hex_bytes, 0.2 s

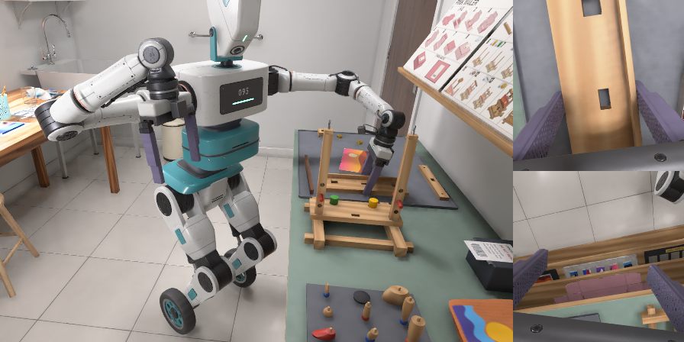R -176 370 773, 12 99 -7, 45 0 89, 128. L 413 609 1155, -21 98 1, 8 0 100, 85. Base. Camera 1379, 1 44 90, 100 -3 0

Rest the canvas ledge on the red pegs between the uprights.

80080080080080080000081580179B80080080069A800800800
